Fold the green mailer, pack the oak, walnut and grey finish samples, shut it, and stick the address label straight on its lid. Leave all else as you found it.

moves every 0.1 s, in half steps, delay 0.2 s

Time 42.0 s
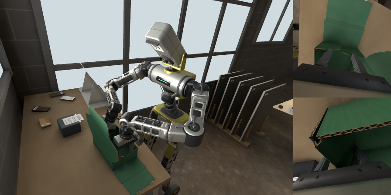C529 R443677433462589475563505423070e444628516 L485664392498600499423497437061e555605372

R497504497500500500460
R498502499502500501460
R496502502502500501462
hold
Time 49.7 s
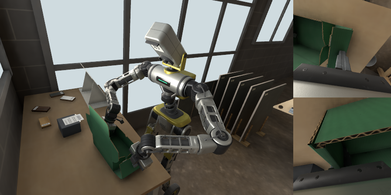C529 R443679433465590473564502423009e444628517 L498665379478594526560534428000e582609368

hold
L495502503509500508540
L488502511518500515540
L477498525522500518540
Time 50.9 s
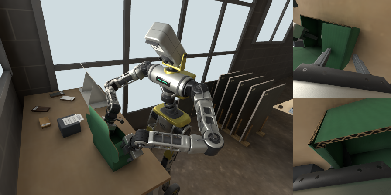C529 R443679433465590473564502423009e444628517 L484663394465587534554549431070e576613369

L489532491463494498500e473490501
L492532485462494499500e475494502
L494530482462492499500
L498528480464492499500
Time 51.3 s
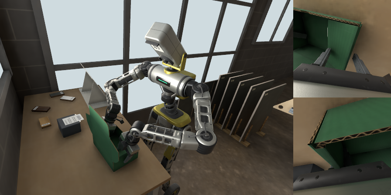C529 R443679433465590473564502423009e444628517 L480669394466594508557527423070e569612370

L501524480466492500500
L505522478466490500500
L505520478472490500500
L503518484478494498500
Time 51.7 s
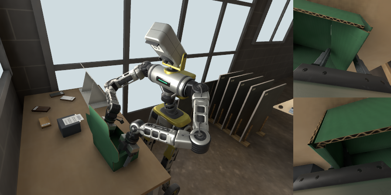C529 R443679433465590473564502423009e444628517 L480674390467592481562507422070e564613371

L502514488484500497500
L501510493
hold
L500502497
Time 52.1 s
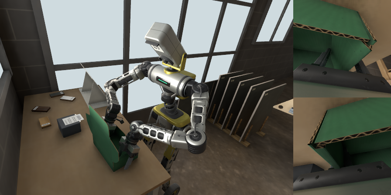C529 R443679433465590473564502423009e444628517 L481677388468589467564495424070e561615372

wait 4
L500502497
hold
hold
L498502499500500500460
L498502499500500500460
L500502497498500499460
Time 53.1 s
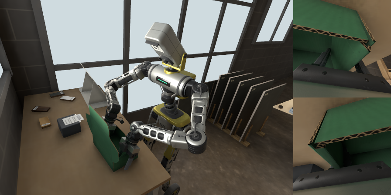C529 R443679433465590473564502423009e444628517 L481677387468589467564495423070e561615372

L504502493498498499469
L500500497
hold
hold
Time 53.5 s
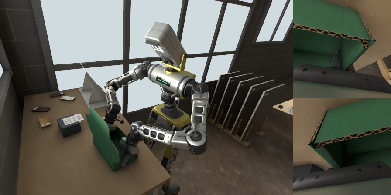C529 R444679432466590473564502423009e444628517 L481677387467589468564496423010e562615372

hold
hold
hold
L499504502
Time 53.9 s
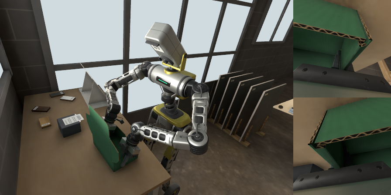C529 R443679432466590473564501423009e444628517 L481677387466589470564498423009e563615372

L499506502
L500508503
L500512503
L500516503
hold
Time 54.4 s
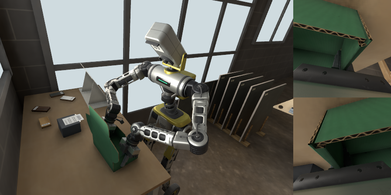C529 R443679432465590473564502423009e444628517 L481677387466589470564498423009e563615372

R495512503
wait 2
L500524503492498494508
L502530504
L501534506494498495508
L501538508
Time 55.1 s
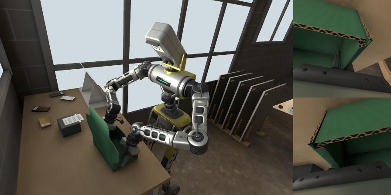C529 R443679432465590473564502423009e444628517 L481678387466589470564498423010e563616372

L501538508495498496508
L500540510
L498536509496500499508
L498536509
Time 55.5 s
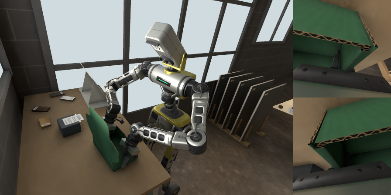C529 R443679432465590473564502423009e444628517 L481679387468590469564496423012e562616373

hold
hold
hold
R497504497500500500500 L497502497500500500500
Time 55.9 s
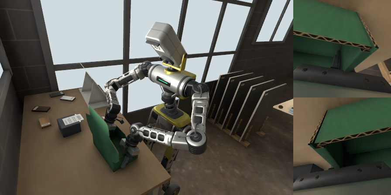C529 R443679432465590473564502423009e444628517 L481679387469590469564496423012e562616373

hold
hold
hold
R500500500500500500500 L500500500500500500500
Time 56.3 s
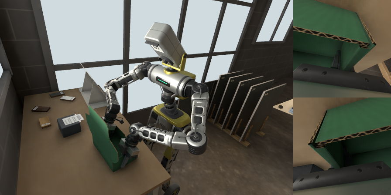C529 R443679432466590473563501423009e444628517 L481679387469590471564497423011e562616372

hold
hold
hold
L500502500500500500508
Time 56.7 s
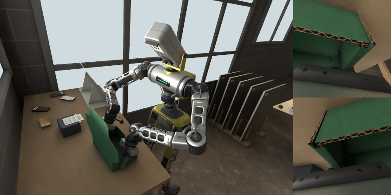C529 R443679432466590473563501422009e444628517 L481679387469590471564497423011e562616372

R500500500500500500540 L500502500500500500540
R500500500500500500540 L500502500498500499540
R500502500502500501540 L500502500498500499540
R500504500502500501532 L499502502500500500530
hold
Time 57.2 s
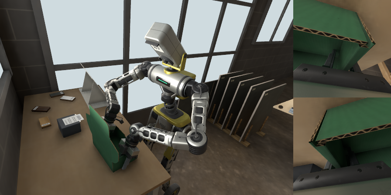C529 R443679432466590473563500422047e444628517 L481679387469591471564497423050e562616372

hold
hold
hold
R502478501 L501480506490498502500
R500450503 L503456513
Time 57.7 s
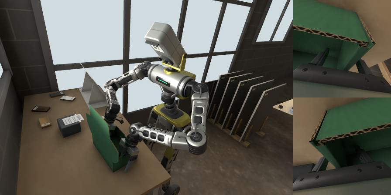C529 R443679432466590474563501422079e444628517 L481679387469591471564497423080e562616372

R500426503 L501420514500500503500
R502420504501500498500 L501398511511502506500
R510426519504502493500 L502400517533508520500
R522440539509504486500 L506414524554516535500e601474475
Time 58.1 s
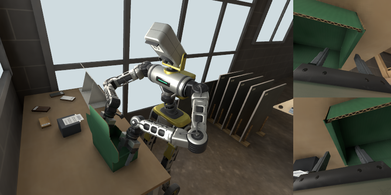C529 R443667433466590473563501422079e442625517 L481666389467589469564497423080e562613372

R535464558512506482500e489482522 L515428520561520545500
R542484569512508479500e493490533 L520438514557522550500
R541498570512508479500 L525450505550522549500
R539504569514508480500 L528456495543520549500e607512521
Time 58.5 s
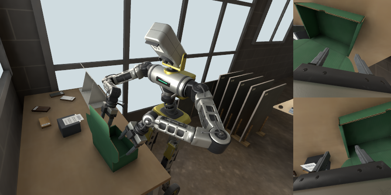C529 R449656442475595481561500420079e440620519 L483649394442581507549542424080e580607367

R536506561512508482500 L533464486536518548500e589528530
R532506552511506483500e496488530 L539474481528514544500e576530534
R529508547511506483500e494480529 L542480478524514540500e561528533
R529508547511508483500e498488527 L546482476521514541500
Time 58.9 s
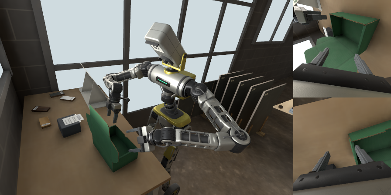C529 R457656457488599490556499417079e439620527 L490639392422550537517575436080e603610372

R532514552511508483500 L560484469517512542500
R535518558511508483500 L575486463513512544500
R533520554510506485500 L582490461505508541500
R529520547507504488500 L579498461499502533500e542514534
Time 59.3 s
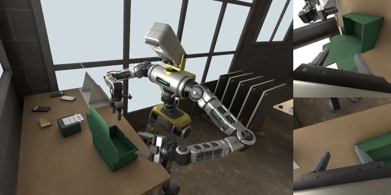C529 R463659468499600499551499414079e439618534 L502636386415519550487584447080e615614379

R524518540505504491500 L579504464495500525500e538528542
R515512526 L585510466489496517500e543532551
L591516466481492510500e545534561
L599522468476488501500e546542577
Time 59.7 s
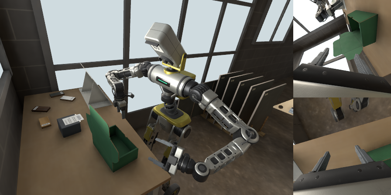C529 R469663478507600503548499412079e441618542 L520635377414500550468578445080e625617387

L605524470470484493500e544548591
L610528477464478483500e546534598
L613530482462474474500e550510599
L617530490458472466500e542510610
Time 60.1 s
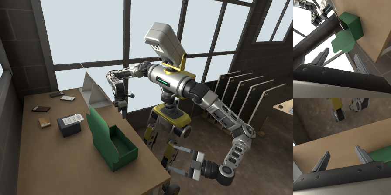C529 R469663478508600504548499412079e441618543 L542639370409511539476565428080e635625403

L618530499456470459500e521530622
L620530506455468455500e499544627
L622528513456466450500e488542625
L621524520458466447500e471542619
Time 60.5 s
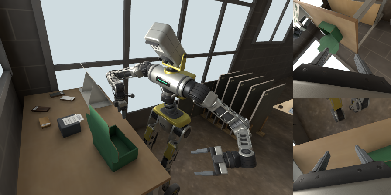C529 R469663478507600503548499412079e441618543 L567645369410543510509540409080e643629426

L622520528461468447500e464532613
L620516537464472449500e455528608
L618512543467474452500e452514608
L614508548470480457500e449504603
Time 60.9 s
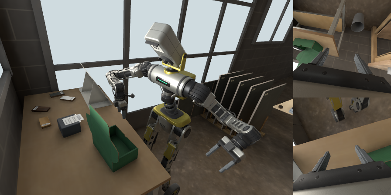C529 R469663478507600504548500412079e441618543 L594649374435571473539502408080e638637452

L612504553477484462500e437512585
L602504556480490471500e443508569
L589502553484496482500e458496556
L566502539490500490500
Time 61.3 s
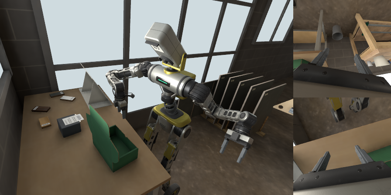C529 R469663478507600503548499412079e441618543 L618650385463579450547470417080e626639473

L530502517
L505502504
hold
hold
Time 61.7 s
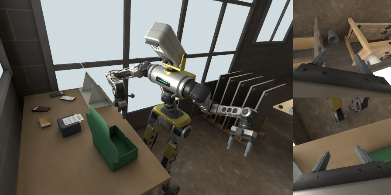C529 R469663478507600503548499412079e441618543 L629650392469578446545462419080e620638482

hold
hold
R500500503
hold
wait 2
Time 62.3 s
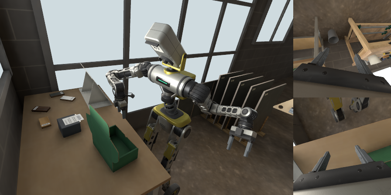C529 R469663478507600504548500412079e441618543 L629650392469578446545462419080e620638482

B499500497
B496500491
B492500483
B487500473
L500500500 B483500464
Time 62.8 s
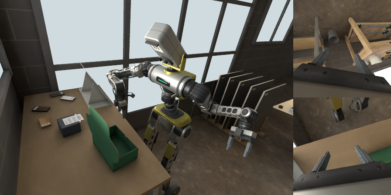C529 R470663480508600503546500411079e442618545 L628650392468578446544462419080e621638482

R499500502 B479501455
B476501448
L500500500 B473502441
R502500501 B470502435
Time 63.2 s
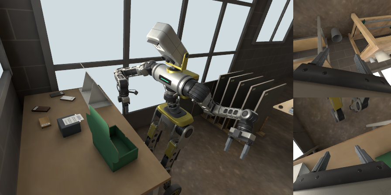C529 R475663495508600502536499407079e454618561 L622650388462578450534462414080e625638479

L498500499 B467502429
B465502425
R499500502500502500500 B464503422
R500500500 B463503421
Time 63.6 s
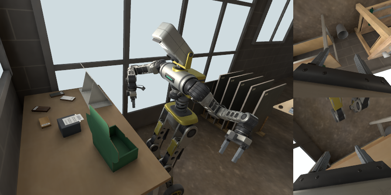C529 R489663519508600501516499401079e480618586 L611650384453578459516462409080e632638473

B462503419
B462503419
B463503420
B465502423
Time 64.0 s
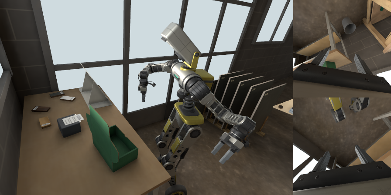C529 R511663543508600499491499400079e519618610 L597650383444578472493462408080e639638463

B466502427
B468502431
B471502436
B474502442
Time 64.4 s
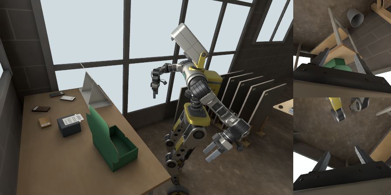C529 R537663560508600497468499405079e561618624 L584650384439578485472462412080e643638453

L500500498 B477501450
B480500458
L502500499 B484500466
B488500474
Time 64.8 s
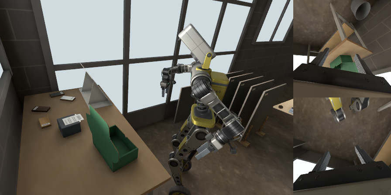C529 R558663568507600496453499412079e594618627 L575650387438578496458462418080e644638444

R497500499 B492500484
L500500500 B497500493
hold
hold
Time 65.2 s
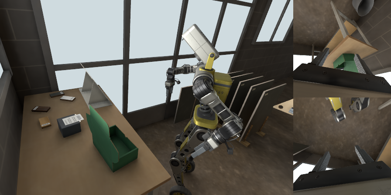C529 R567663570507600495447499415079e610618627 L572650388437578500452462421080e645638441

R500500500500498500500
hold
hold
L500500500
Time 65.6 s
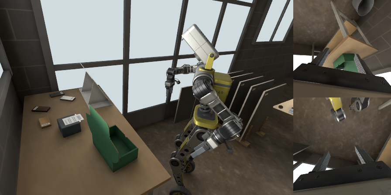C529 R567663570507600495448499415079e610618627 L571650388437578500452462421080e645638441

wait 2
B501500499
B507500498
B515500495
B523500492
B530500489
B537499486
